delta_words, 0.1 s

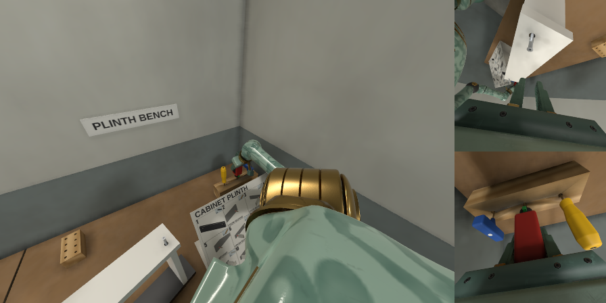R 51 540 659, -27 85 46, -85 1 -53, 42. L -361 363 13, 33 68 65, -89 -1 46, 22. Base. Head -63 34. Camera 700, 0 55 83, 100 0 0

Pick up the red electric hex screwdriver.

R up 6 close 10 B500500500
